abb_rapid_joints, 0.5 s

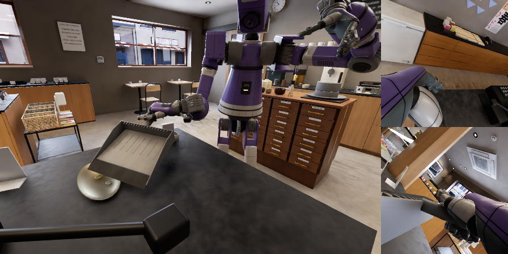R joints 22 12 0 101 -63 -100 58, 383 -451 135, -14 -58 -80, 13 -81 57, 0, tips 65 96 79, 21 41 78, 5 40 71, -12 43 67. L joints 88 51 -46 124 -116 89 -49, 473 109 457, 38 -76 -53, -73 -60 34, 96, tips 15 12 123, 21 -106 124, 4 -106 125, -13 -107 122. Torso joints 529. Camera 1052 -190 388, -93 -11 -35, -13 99 1
T_ROB_R: MoveAbsJ [21.7,11.9,0.3,101.0,-62.9,-100.3,57.8], vmax, fine, tool0;
T_ROB_R: g_MoveTo 0.0;
T_ROB_R: Set_thumb [64.7,95.5,79.3];
T_ROB_R: Set_index [21.3,40.9,77.8];
T_ROB_R: Set_middle [4.8,40.3,70.9];
T_ROB_R: Set_ring [-11.7,43.1,67.5];
T_ROB_L: MoveAbsJ [88.2,50.7,-45.5,124.5,-115.7,89.0,-49.0], vmax, fine, tool0;
T_ROB_L: g_MoveTo 96.0;
T_ROB_L: Set_thumb [15.1,12.0,123.1];
T_ROB_L: Set_index [21.1,-105.6,124.2];
T_ROB_L: Set_middle [4.0,-106.2,125.3];
T_ROB_L: Set_ring [-12.5,-106.9,121.5];
Set_torso [529.3];

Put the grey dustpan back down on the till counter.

T_ROB_R: MoveAbsJ [17.2,11.3,-4.3,96.7,-61.3,-81.8,78.8], vmax, fine, tool0;
T_ROB_R: Set_thumb [63.9,95.7,79.7];
T_ROB_R: Set_index [21.5,41.5,73.6];
T_ROB_R: Set_middle [4.8,41.6,65.9];
T_ROB_R: Set_ring [-11.8,43.7,64.6];
